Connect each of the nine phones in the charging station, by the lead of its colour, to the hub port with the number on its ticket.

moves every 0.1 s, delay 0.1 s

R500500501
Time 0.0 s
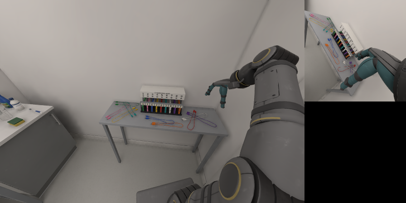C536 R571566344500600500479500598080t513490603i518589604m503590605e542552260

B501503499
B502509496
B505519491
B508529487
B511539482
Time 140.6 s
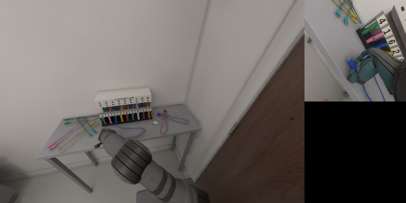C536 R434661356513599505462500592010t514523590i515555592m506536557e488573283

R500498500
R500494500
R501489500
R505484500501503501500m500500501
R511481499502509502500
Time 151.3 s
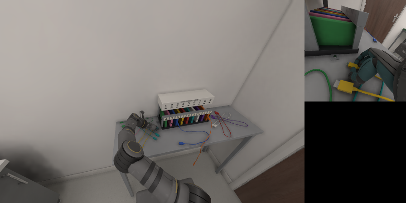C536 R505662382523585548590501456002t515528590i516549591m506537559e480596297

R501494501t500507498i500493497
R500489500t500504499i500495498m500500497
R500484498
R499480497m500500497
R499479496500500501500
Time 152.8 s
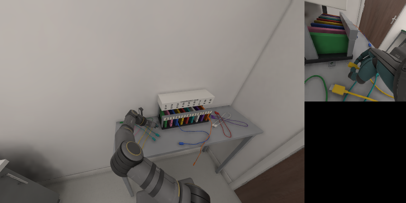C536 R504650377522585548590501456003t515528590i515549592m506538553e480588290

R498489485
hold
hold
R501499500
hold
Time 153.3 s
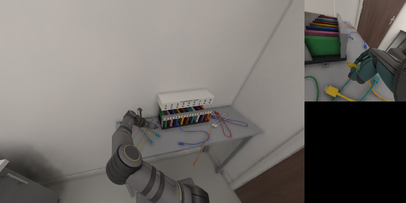C536 R503647373522585548590501456003t515528590i515549592m506538553e480585286

hold
B499499500
B494493500
B486481500
B476468501
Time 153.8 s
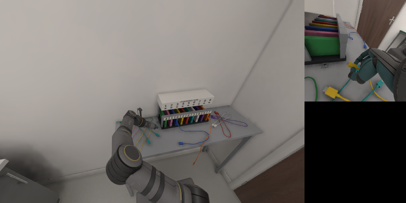C536 R504647372522585548590501456003t515528590i515549592m506538553e482585285

R504499499 B469458501
B464452501
B462450501
B464452501
B469459501
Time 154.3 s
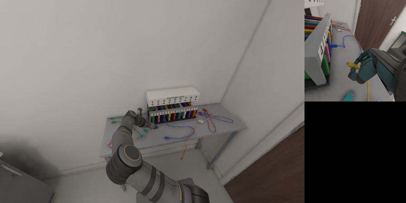C536 R503647373522585548590501456003t515528590i515549592m506538553e480585286

B477469501
B486482500
hold
hold
hold
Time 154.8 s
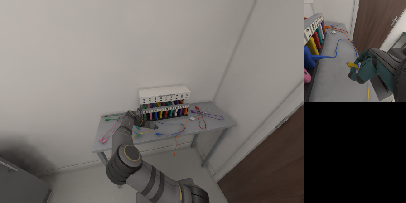C536 R503647373522585548590501456003t515528590i515549592m506538553e480585286

hold
hold
R504498502500498503500t501505498i501494497
R506497505500496506500t501506497i501493496
R512494509500492512500
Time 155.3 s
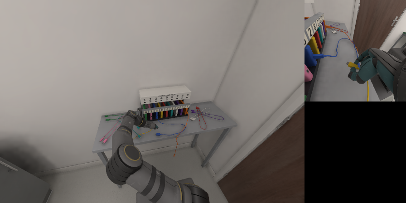C536 R504647373519586548591504458003t515528590i515549591m506538553e481584286

R516492513501488516500t501507497i502492496
R520491515501485522500
R521491516501484525500
R521493516501484528500t500508497i501491496
R520494515501485529500t501510496i501490494
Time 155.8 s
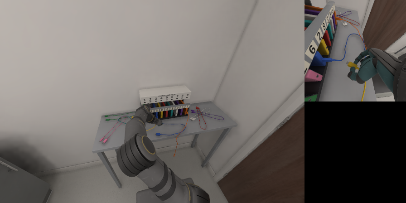C536 R510644379481585549591534477003t516527590i516549592m506538553e495568287

R518496513502486530500t500512495i501488493
R517497511502487531500t501514493i502487492
R515498510502488532500t501515492i502486490
R514499509501489532500t502517491i502484489
R513501509501490532500
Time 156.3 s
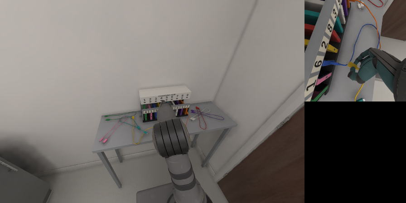C536 R515642384436564543569572494002t516528591i515548592m506538553e517560293

R511504509501491533500
R510506509500493532500
R509508508500495531500
R508509508499496527500
R507510508499497524500
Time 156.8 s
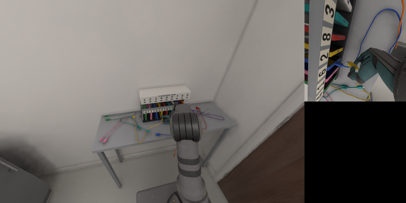C536 R519643388411527536529596500002t516528591i515548592m506538553e529565305

R506509508499498521500
R505509507499499519500t501513493i503488492
R505508507499499515500t500508496i502492495
R504508506499499512500t500507497
R503506505500499509500
